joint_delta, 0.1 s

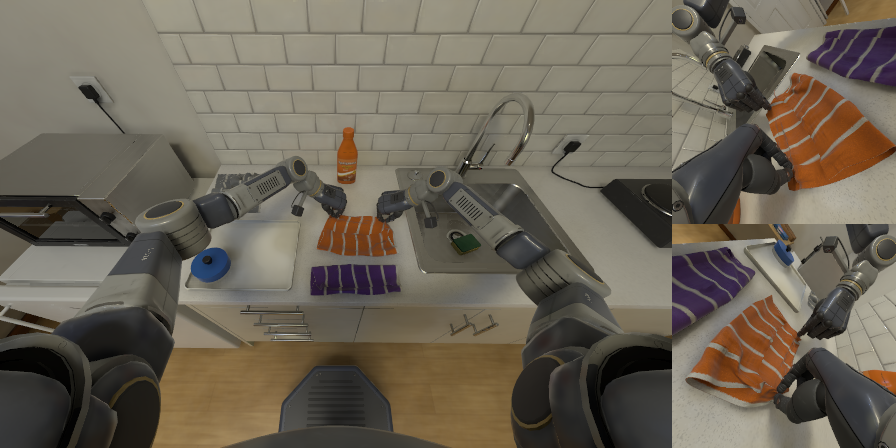R joints 40 63 -78 61 93 -62 -78, 594 -168 951, 22 -2 -98, 11 99 1, 0, tips 15 39 124, 17 54 125, 7 45 63, -10 43 56, -22 42 50. L joints 13 72 -88 43 110 -55 -83, 617 3 950, 22 -2 -98, 10 99 0, 0, tips 14 -42 124, 18 -52 126, 7 -44 64, -10 -42 58, -22 -41 52. Torso joints 686. Base. Head 0 52. Camera 111 -1 1540, 62 0 -79, 0 -100 0

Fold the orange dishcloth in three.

R497497500497499503498500t501507498i501494498m500499501r500499501l500500500 L496497503491501499493515t501520500i498481500m500499507r500501504l501503505 B500500500
